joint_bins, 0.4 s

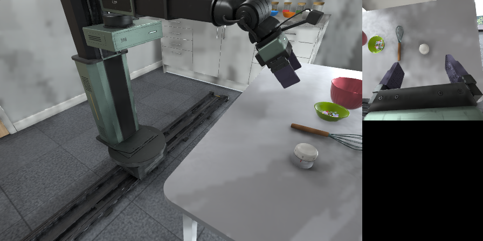R joints 12 173 173 17 -51 -27, 902 -136 290, 66 10 -74, 15 -99 0, 94. Torso joints 706. Camera 963 -703 496, -49 65 -58, 81 59 -2

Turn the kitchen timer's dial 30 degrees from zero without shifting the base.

125 134 134 130 133 127 255 129
